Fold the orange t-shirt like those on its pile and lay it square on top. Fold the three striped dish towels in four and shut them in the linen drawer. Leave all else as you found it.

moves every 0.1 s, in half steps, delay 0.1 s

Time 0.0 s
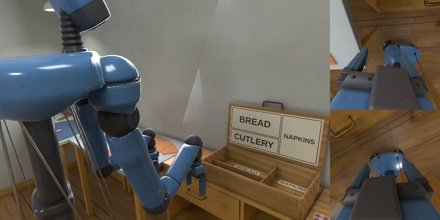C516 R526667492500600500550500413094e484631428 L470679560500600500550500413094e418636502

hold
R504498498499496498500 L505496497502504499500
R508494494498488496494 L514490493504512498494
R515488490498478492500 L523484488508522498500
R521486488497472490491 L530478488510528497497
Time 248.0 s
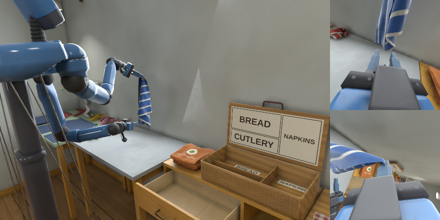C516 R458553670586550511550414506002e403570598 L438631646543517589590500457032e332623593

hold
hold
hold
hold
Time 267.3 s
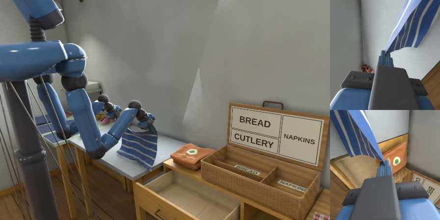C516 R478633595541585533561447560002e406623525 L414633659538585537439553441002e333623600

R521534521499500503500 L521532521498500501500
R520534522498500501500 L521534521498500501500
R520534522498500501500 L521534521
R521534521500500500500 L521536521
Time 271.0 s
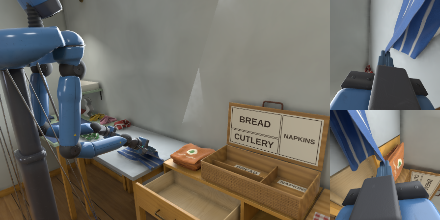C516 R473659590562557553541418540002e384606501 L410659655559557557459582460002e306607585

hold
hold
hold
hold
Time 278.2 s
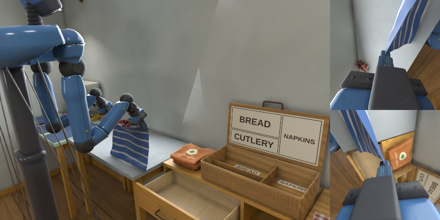C516 R466623584536589528564455562002e397609515 L402623649532589532436546438002e323609594

R525516523 L524516522502500499500
R522518522502500499500 L524518522501500497500
R521520521 L521520521
R521522521 L521522521
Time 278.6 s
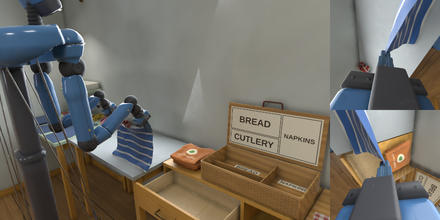C516 R471628589537588529563453562002e400608519 L407628654533589532437546438002e326608596

R521522519 L521522521502500499500
R521524519 L519524520
R518526518 L518526518
R517526516 L517524516
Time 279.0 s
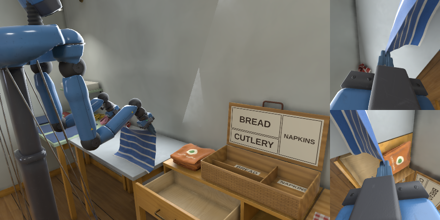C516 R476633593537588529563453562002e402608521 L412633659534588533437547439002e329608598

R512520512 L512520512
R508514507 L508514507
L504506503
R500500500
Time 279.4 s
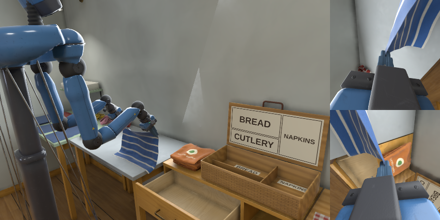C516 R478637595537588529563453562002e404608523 L414637661534588533437547439002e331608599

hold
hold
hold
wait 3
R504506504 L504506504
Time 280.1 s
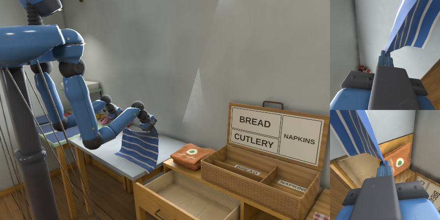C516 R478637595537588529563453562002e404608523 L414637661534588533437547439002e330608599

R510514511501500497500 L510516511
R516524514 L517524516
R517532516502500499500 L518530518502500499500
R513536513504500498500 L512536512503500496500
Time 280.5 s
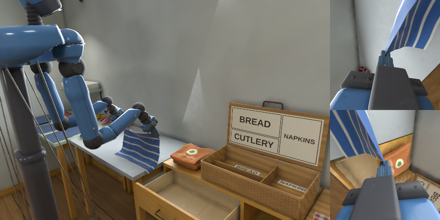C516 R480641598538588530563452561002e405608524 L417641664534588533437547439002e333608600

R507538505504500496500 L504538504504500496500
R500540500504500496500 L500540500506500495500
R496538497505500493500 L496538497507500492500
R495536494509500491500 L493536495509500491500
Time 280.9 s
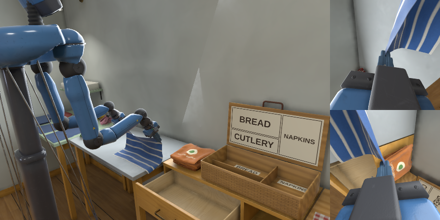C516 R482650599540586532561448560002e403608522 L418650665537586536438552441002e330608598

R491534491511500490500 L489534492509500491500
R483526484511500490500 L486526485508500489500
R476518478508500489500 L477520476508500489500
R474514475509500491500 L471514474509500491500
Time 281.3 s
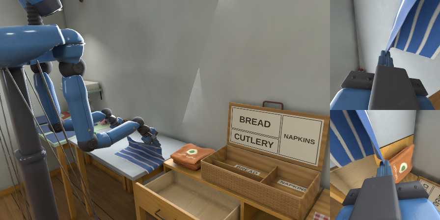C516 R480656597546581538558441556002e398609517 L416656663542581541442559444002e324609595

R473514473509500491500 L471514474509500491500
R474518475509500491500 L474518475509500491500
R476522478509500491500 L478522478509500491500
R479526479507500492500 L479526481509500491500
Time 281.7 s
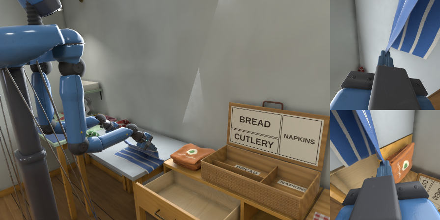C516 R473660591552574543553433552002e388608506 L409660656548574547447567448002e312608587

R479528481507500492500 L479528481507500492500
R480528483509500491500 L481528480507500492500
R479530481509500491500 L482528482509500491500
R482530482509500491500 L480532483509500491500
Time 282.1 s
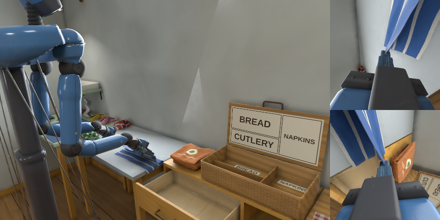C516 R469667587556567548548426547002e384606501 L405667652552568551451573453002e306607584

R485530483507500492500 L483530484507500492500
R488524488505500493500 L488524488506500495500
R492518493504500496500 L492516493504500496500
R496508497 L496510496
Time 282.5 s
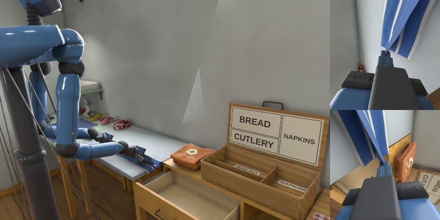C516 R466672584560562551545422544002e382606498 L402672649555563555455578457002e303606583

R499502498
hold
hold
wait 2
R503498501
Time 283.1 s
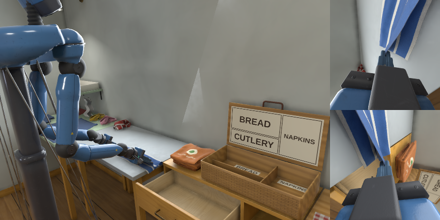C516 R465674583560561551544421543002e381605498 L401674649556562555456579457002e303606583

hold
R502500499
hold
hold
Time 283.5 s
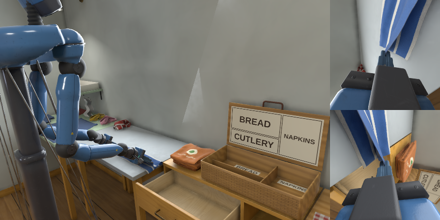C516 R466674583560561551544421543002e382606498 L401674649556562555456579457002e303606583

R496504497502500499500 L496504497502500499500
R493510495 L494510492503500496500
R488516490503500496500 L490516489503500496500
R487520487503500496500 L489520487503500496500
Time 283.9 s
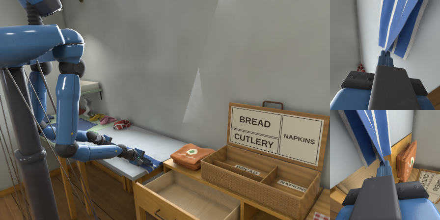C516 R464676582561560552543420542002e381605497 L400676647557560556457580458002e301606583

R487522487503500496500 L488522486503500496500
R487522487503500496500 L488520486503502496500
R488516490 L492516488
R493510495502500499520 L494510492502500499520
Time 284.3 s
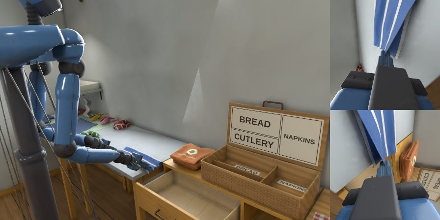C516 R462680579562558553541419541002e380605496 L398680645559558557458581460002e300605583

R496504497
R499500498
L500496500
hold
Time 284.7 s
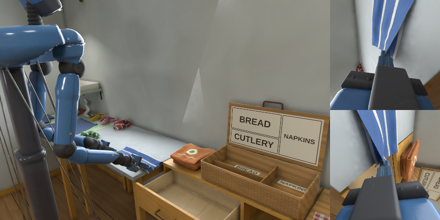C516 R461681579562557553541418540015e380605496 L397680644559558557459582460012e300605584

R500498500
L500500500
hold
hold
R494498492 L493498495
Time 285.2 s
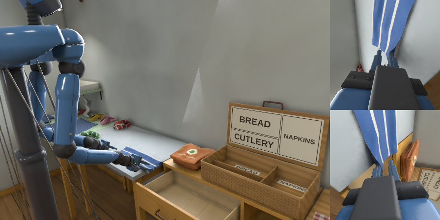C516 R461680579562557553541418540022e380605496 L397680644559558557459582460022e300605584

R487494487 L487494487
R483494484 L483494484
R483494484 L483494484
R484494486 L483494484
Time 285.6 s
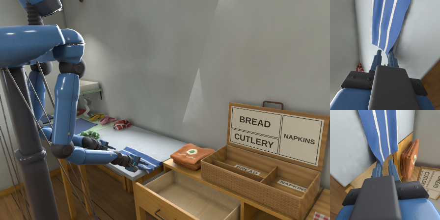C516 R458680576562557553541418540022e377603492 L394680641559558557458582460022e295604583

R486494485 L485494487
R496492491501502506500 L491492496498498501500
R503490496503504514503 L494488501497498504503
R506486499506508521500 L493482508496496504500
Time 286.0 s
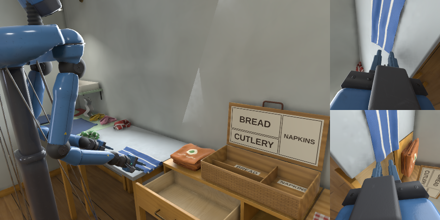C516 R456678573561559553544419539022e375602491 L392678639558558557458581459022e292603583

R506482499507510528500 L492476511494496505500
R507478501506508530500 L488474512492496506500
R508478503507508532500 L487474513493496508500
R510480502507510532500 L486474516493496508500
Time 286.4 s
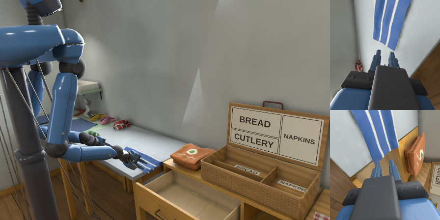C516 R457674573552567552561428533025e373602494 L390673641554563556456578454025e291602580

R510480502507510532503 L484472517492496506503
R510480502507508532500 L482472518493496508500
R509482500507510532500 L481472521493496508500
R511482499507510532500 L479472521492494506500
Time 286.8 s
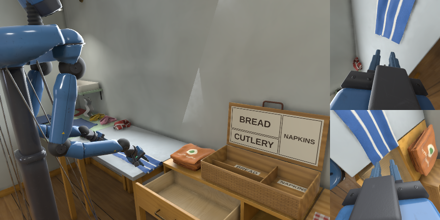C516 R460669574536577553581446523028e374604501 L385666645548570553453571448028e292602574

R512484501507510532500 L479472521493494508500
R512484501507510532500 L479470521493496508500
R511486499507510532504 L478470524492496506503
R513488500504512531500 L478472527495494507500
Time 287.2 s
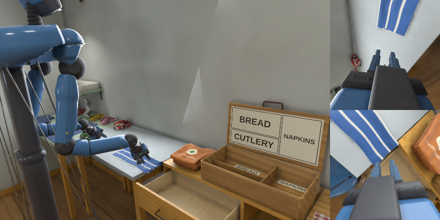C516 R462666574521581556593467513028e380606508 L381660650542576550451565442028e295602571

R513488500500516531505 L476470528496492506504
R512488501498516532500 L474470529498492505500
R512490501500516531507 L473470531498492505500
R512490501500516531500 L473470536498494505500
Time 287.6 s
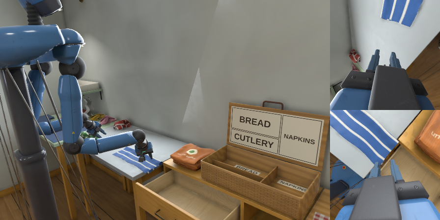C516 R464663574508583555599488503033e386608511 L376654655537579550451562438032e298602569

R512488501500514531500 L471470537498494505500
R514488502499514530500 L470470539496492506500
R514490502499516530500 L471468541496492506503
R514490502500516531500 L468470543498492505500
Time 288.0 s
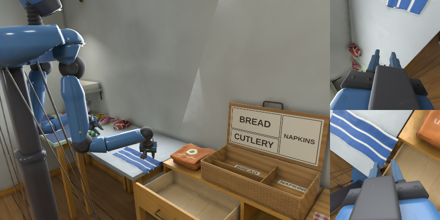C516 R468661574494584554598514490035e397609516 L369647664530581549452558434032e307604570

R514488502500516531504 L466468544498492505504
R514490502500516531500 L465468546496492506500
R516492501500516531505 L464468549496494506500
R516492501499514530500 L463468552498494505500
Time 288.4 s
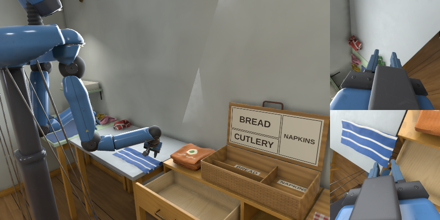C516 R471659574480580556590538478039e407608519 L361640675524584549454554430036e314607576

R516492501499514530500 L461468553498492505500
R514492502500516531500 L461468553496492506500
R514492502500516531503 L461468555496492506503
R516492501500516531500 L460468558496492506500
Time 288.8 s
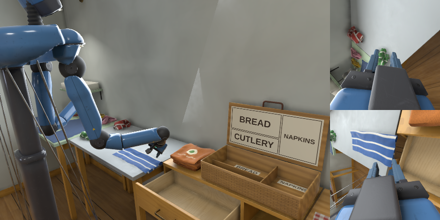C516 R474657575470575558577555469040e415607520 L353633685519585548455551427036e319608584

R518494500499516530500 L458468559496492506500
R516496501499516530500 L457468562498494505500
R516496501502516530500 L457466562498494505500
R514496502501512524500 L463472552498494505500
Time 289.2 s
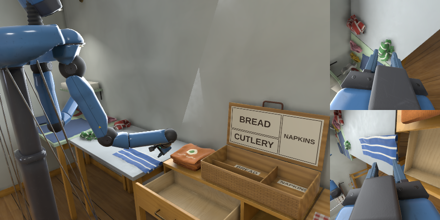C516 R478656575459566563555573459043e426604522 L343625700512587547457548423039e324608603

R510496502500508518503 L472478538498494505500
R506498499499506512500 L483488520
hold
L500498500
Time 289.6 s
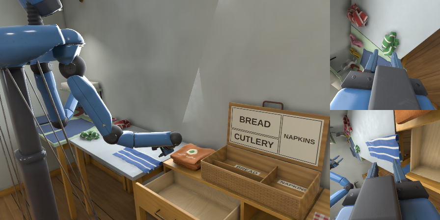C516 R480655575455561566543579456043e430602522 L338622707509588546459545421039e324607610

hold
hold
hold
hold
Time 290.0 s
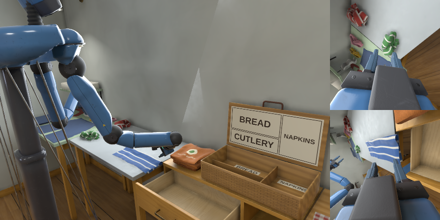C516 R480655575455561566543579456046e430602522 L338621707508588546459545421039e324607610

hold
R498500501
hold
hold
hold
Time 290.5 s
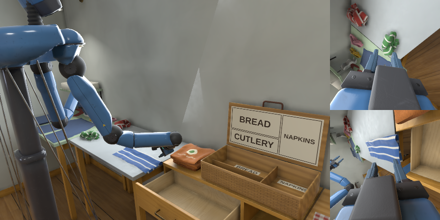C516 R480656575455561566543579456046e430602522 L338621707508588546459545421039e324607610

R500506500 L500506500
R500518500e500518500 L500518500e499518498
R500532500e498536501 L499532498e500536500
R500544500e500544500 L500544500e499544498
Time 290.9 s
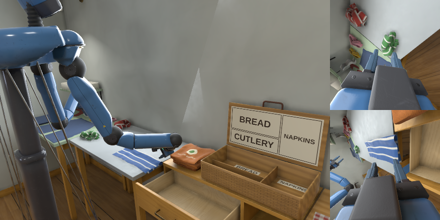C516 R480659575455561566543579456046e430604522 L338625707508588546459545421039e324608609

R500552500e503540501 L500552500e499542494
R500548500e500540500 L500546500e500540496
R500538500e497540499 L500538500e500540500
R500536500e497540499 L500536500e500540500
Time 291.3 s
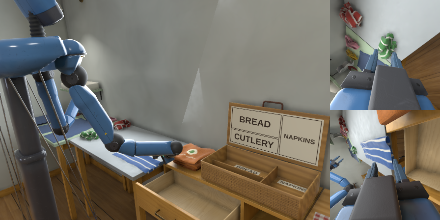C516 R480670575455561566543579456046e430615522 L338636707508588546459545421039e324620609

R499540498e500540500 L498538501e500540500
R499538498e500540500 L498538501e500540500
R500534500e497540499 L500536500e500540500
R500526500e496542500 L500526500e500538504
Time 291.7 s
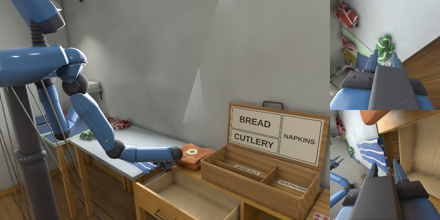C516 R480678575455561566543579456046e430622522 L337644707508588546459545421039e324627609

R500512500e497526499 L500512500e500522504
hold
hold
hold
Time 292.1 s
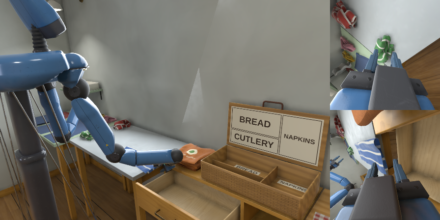C516 R480680575455561566543579456046e430627522 L338646707508588546459546421039e324632610

hold
R496508504503500501500
R489516510504498503500
R485522514504498507500
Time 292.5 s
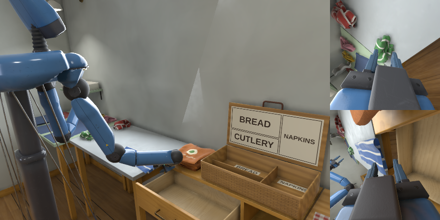C516 R479682576454559566542580457046e430627522 L338646707508588546459545421039e324632610

R482526518506498508500
R478526522506498508500
R474520524507498510500
R473514527506498508500
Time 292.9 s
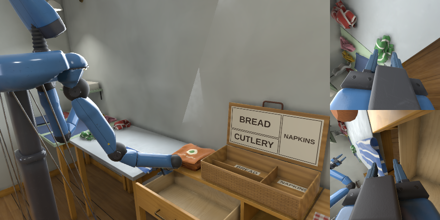C516 R474688581449553568537585462046e432626524 L338646707508588546459545421039e324632610

R474508529504498504500
R471504528
R471502528
R478500522
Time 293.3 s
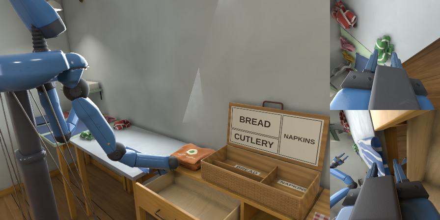C516 R469689587448550569536586464046e430627525 L338646707508588546459545421039e324632610

R485500514
hold
R498500501
hold
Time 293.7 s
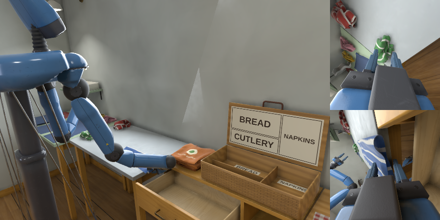C516 R466689589448550569536586464046e427628526 L338647707508588546459545421039e324632610

hold
R502496499501500502490
R504494496500500500482
R507490492
R508488489500500500475
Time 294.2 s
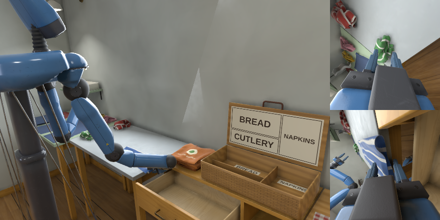C516 R467688589448550569536586464039e427628526 L338647707508588546459545421039e324632610

R509486491
R506486495500500500495
R500488500
R494492505500500500497
